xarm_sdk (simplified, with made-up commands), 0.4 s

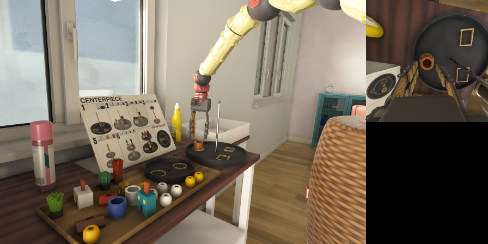R 706 -344 96, 0 0 -100, -99 -14 0, 55. Base. Camera 198 611 361, 53 -83 -19, -84 -54 4
arm.set_servo_cartesian([705.7, -344.4, 95.6, -179.8, -0.1, -82.1])
arm.set_gripper_position(352)
base.move(0.0, 0.0, 0.0)

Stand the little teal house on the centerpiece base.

arm.set_servo_cartesian([684.6, -267.0, 146.6, -180.0, 0.4, -72.7])
arm.set_gripper_position(258)
